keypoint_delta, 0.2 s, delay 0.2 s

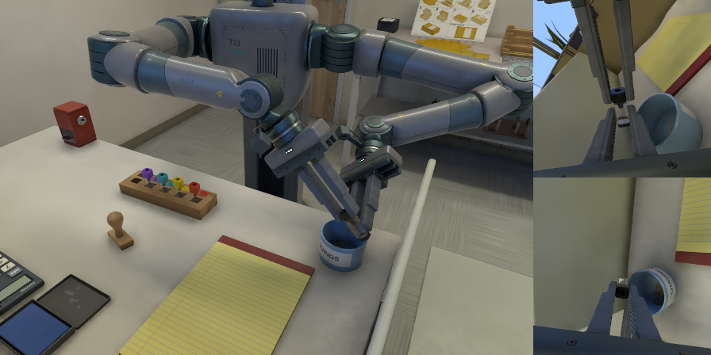R 146 405 513, 61 72 -33, -60 69 40, 21. L 174 434 506, -30 27 -91, -60 69 40, 21. Base. Camera 531, 0 54 84, 100 -1 0

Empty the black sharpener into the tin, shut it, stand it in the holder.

R499499500487515509513486491 L501500500487515509512486492 B500500500
